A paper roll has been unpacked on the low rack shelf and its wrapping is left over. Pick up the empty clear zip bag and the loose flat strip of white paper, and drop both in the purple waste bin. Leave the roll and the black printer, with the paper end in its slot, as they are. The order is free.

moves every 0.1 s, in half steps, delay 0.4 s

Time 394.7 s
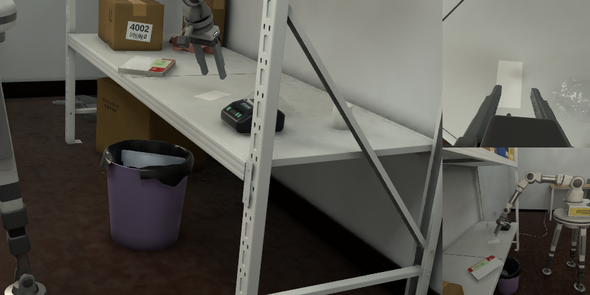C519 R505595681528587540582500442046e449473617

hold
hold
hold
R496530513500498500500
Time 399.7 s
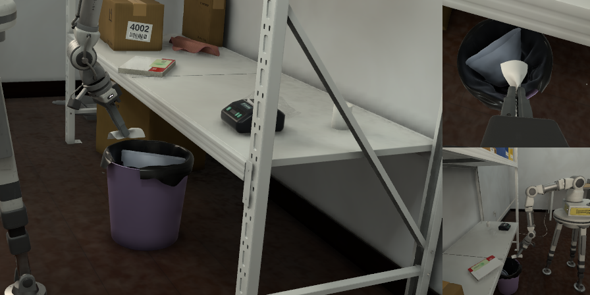C519 R450639673540587530561500420002e433500640

R508532503e483536491
Re494514497
hold
hold
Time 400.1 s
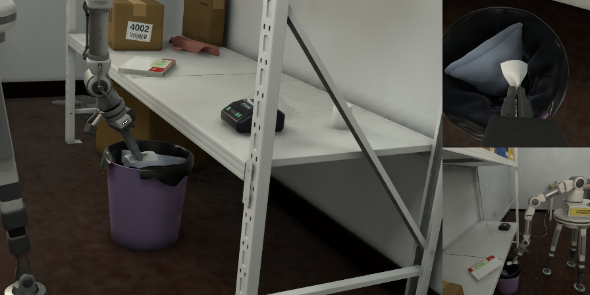C519 R458656679540587530561500420002e427518638

hold
hold
hold
R500500500500500500540
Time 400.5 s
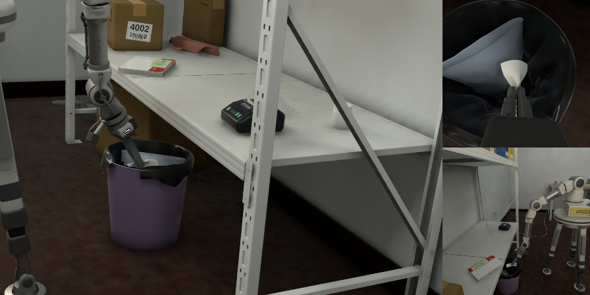C519 R459660679540587530561500420002e425523637

R500500500500500500540
R500500500500500500540
R500500500500500500538
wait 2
R498494500
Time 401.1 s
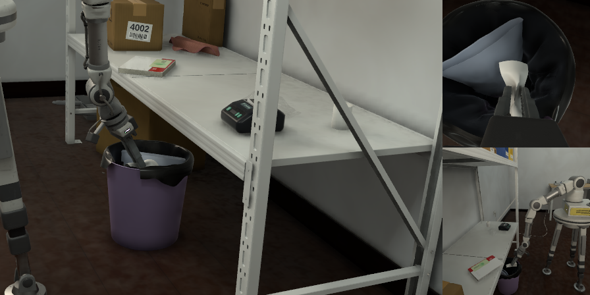C519 R459660679540586530561500420022e425523637

R494474497
R489448494
R479420490
R470402487
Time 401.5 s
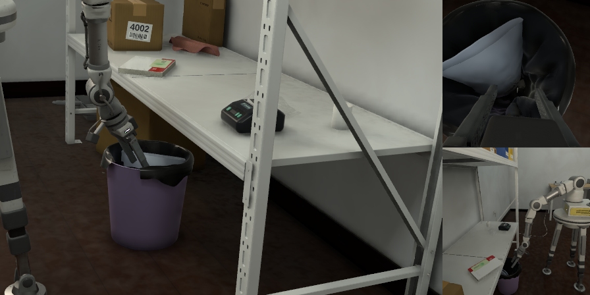C519 R459660679540586530561500420060e425523637

R467394482
R467392480e526390502
R476394476
R488392474
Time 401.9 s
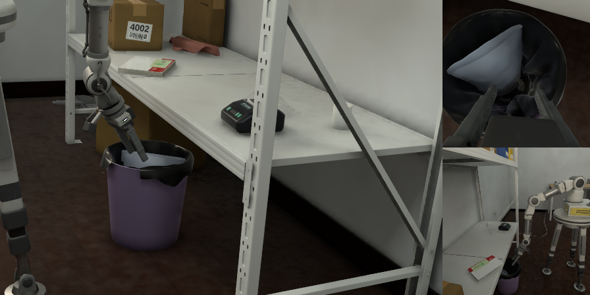C519 R457651678540586531561500420060e429512639

R503392472
R515392470
R525394470
R534398469
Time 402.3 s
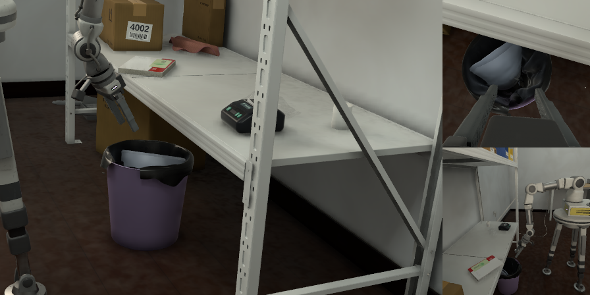C519 R450629674540586531561500420060e435490640

R550408470
R570424471500502500503
R591450477500506500500
R605470482500506500504
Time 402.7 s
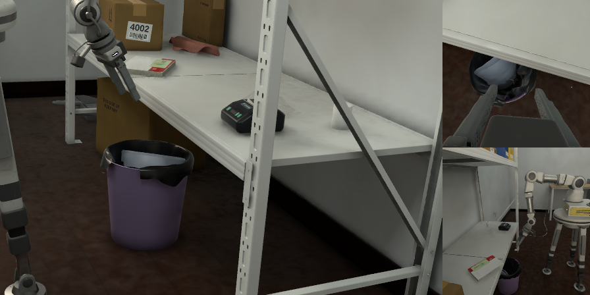C519 R452607668540586531561500421060e437468635

R612488487498506500500
R614496487500506500506
R614500489500506500500
R614500487500506500505
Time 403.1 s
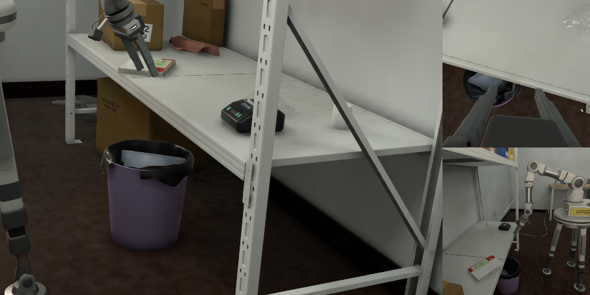C519 R465591662540586530559500419060e439452626

R611500491500506500500
R612500487500508500500
R614500487
R609500490500506500500
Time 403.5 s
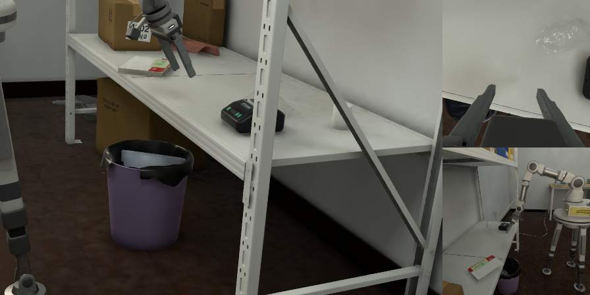C519 R488590659541587528556500417066e443454619

R593500490500506498500
R568500493500504498503
R537500496
hold
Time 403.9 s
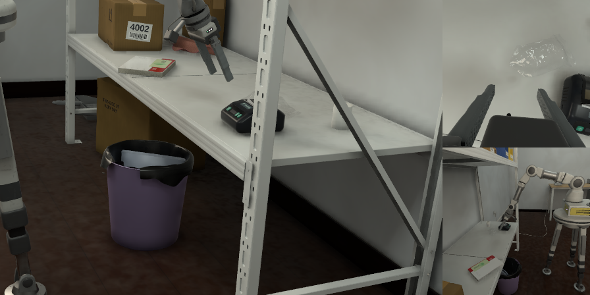C519 R511590656542587526552500415067e447461616

hold
hold
hold
R522520512500502500500
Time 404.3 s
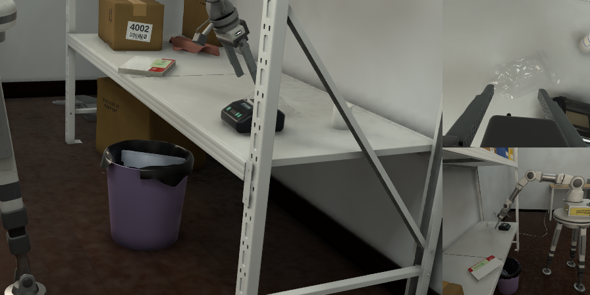C519 R526590654543587525550500413070e449469614

R543542522
R537558521
R521556510
R508556503
R502554500
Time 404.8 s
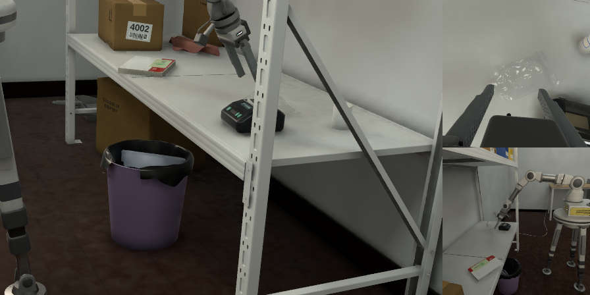C519 R528591655544586525549500413070e449471615

R500538500
R500520500500502500490
R500506500500502500490
R498504500500500500490
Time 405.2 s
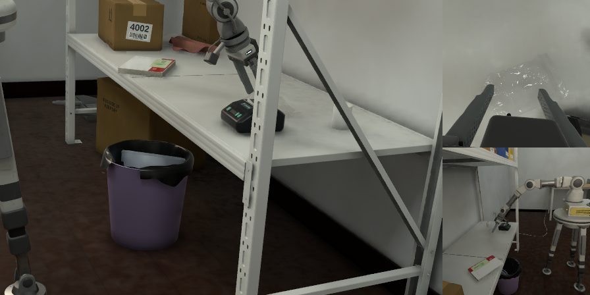C519 R533602658543587524549500413070e449488617

R498500500500500500490
R498498500500500500490
R498498500500500500490
R496500497500500500490
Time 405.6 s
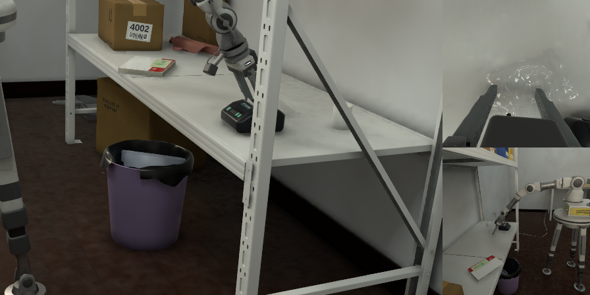C519 R533608658543587524548500413060e448494617

R496500497500500500490
R496500497500500500490
R498500500500500500490
R498494500500500500490
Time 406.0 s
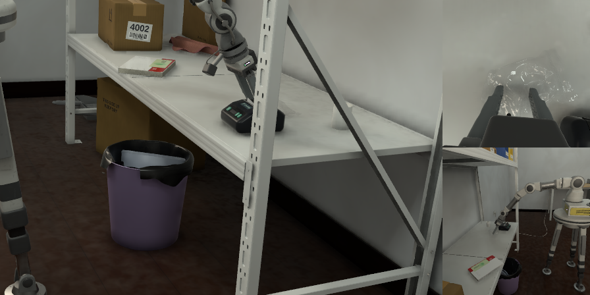C519 R532607658544587524549500413040e448493617

R496472499500500500490
R494446501500500500492
R479424504500500500495
R460420507
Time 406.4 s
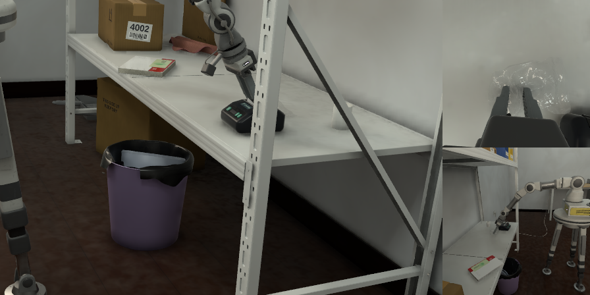C519 R532608657544587524549500413021e449492617

R445430511
R441450512500500500500
R458476507500500500495
R483492503
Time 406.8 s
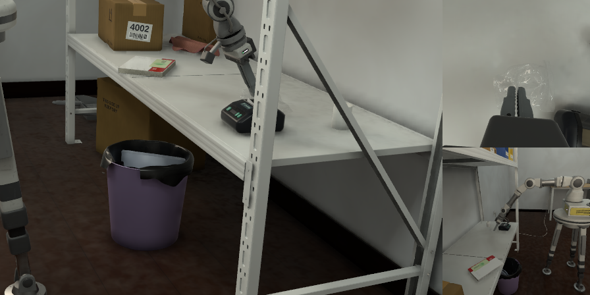C519 R530598657544587524549500413003e449481618

hold
hold
hold
R476500500500498500500
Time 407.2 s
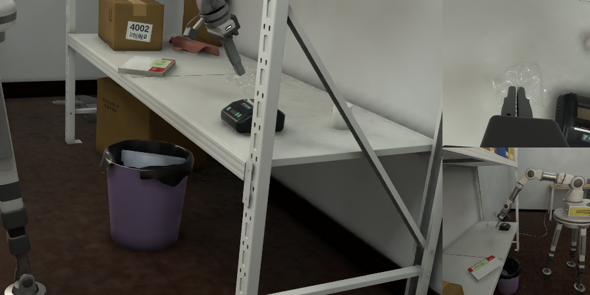C519 R520587660544586524549500413002e446464620

R445500501
R415500500500496500500
R394502500500494500500
R384500500500494500500e486460502
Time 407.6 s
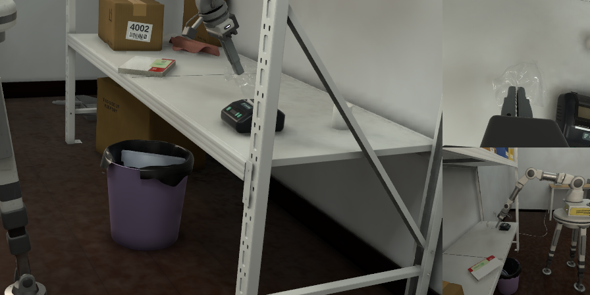C519 R519587660544587524549500413002e445464620

R384500500500494502500e483462503
R384500500500494502500e482468509
R382500502500492502500
R382500500500494500500
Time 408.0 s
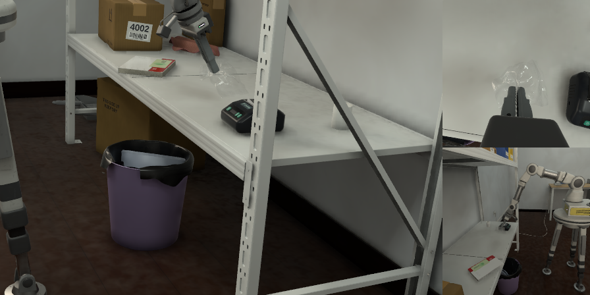C519 R501587660543586526551500414002e443457621

R382502500500494500500
R384506502500494500500
R384512502500492500500
R393532506500494500500
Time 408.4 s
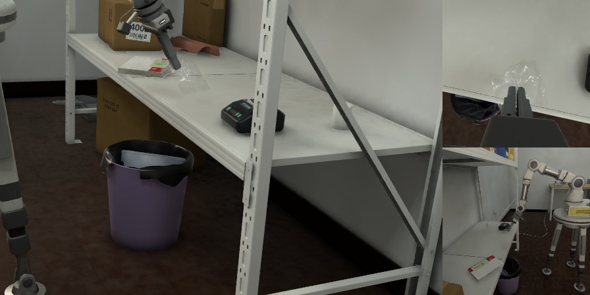C519 R477587661542587528555500417002e439450623

R403554510500494502500
R424578515
R444596517500498500500
R466608521e498616536
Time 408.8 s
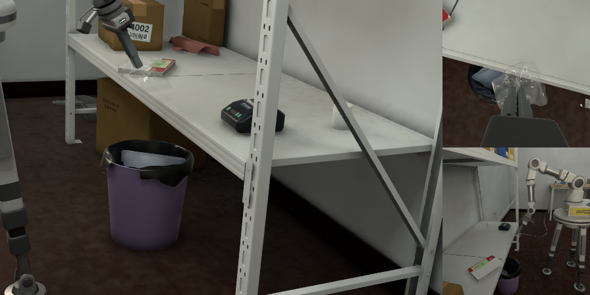C519 R454589661541586530559500419002e435449629

R482610521e500614522
R496612526
R507610532
R524604539
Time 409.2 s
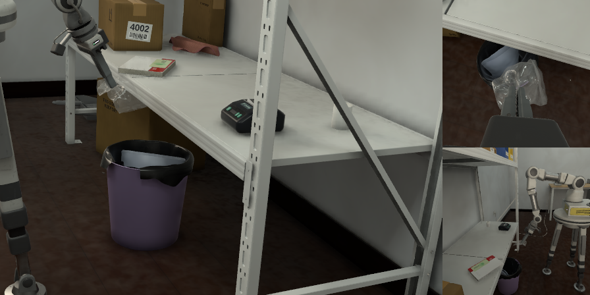C519 R440606665540587530561500420002e433464639

R541592546
R554584550
R557584548
R548584539
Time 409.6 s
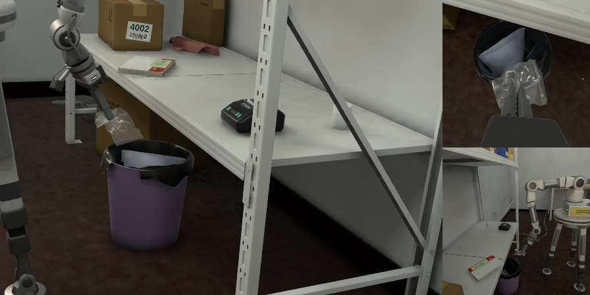C519 R440628670540587530561500420002e432487643

R536584527
R526574517
R517556509
R509528506
